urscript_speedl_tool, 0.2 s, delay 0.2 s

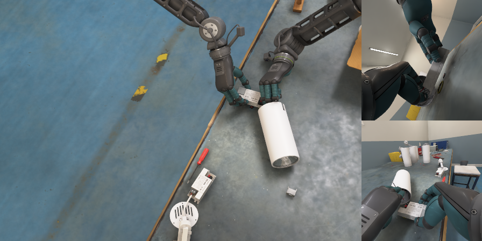R 98 1316 824, 59 78 -20, -33 1 -95, 34, tips 14 22 124, 23 71 125, 6 71 125, -10 43 56. L 172 1316 770, 3 55 -83, 60 66 46, 5, tips 15 -32 124, 16 -61 125, 6 -44 74, -10 -40 66. Base. Camera 1352, -7 87 49, 100 8 0

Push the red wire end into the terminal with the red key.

speedl(in_tool([0.000, 0.000, 0.000, 0.00, 0.00, 0.00]), a=5) # right
rq_move(204) # right
set_thumb([0.000, 0.000, 0.000]) # right
set_index([0.000, 0.000, 0.000]) # right
set_middle([0.000, 0.000, 0.000]) # right
set_ring([0.000, 0.000, 0.000]) # right
speedl(in_tool([0.000, 0.000, 0.000, 0.00, 0.00, 0.00]), a=5) # left
rq_move(241) # left
set_thumb([0.000, 0.000, 0.000]) # left
set_index([0.000, 0.000, 0.000]) # left
set_middle([0.000, 0.000, 0.000]) # left
set_ring([0.000, 0.000, 0.000]) # left
set_base([0.000, 0.000, 0.00])
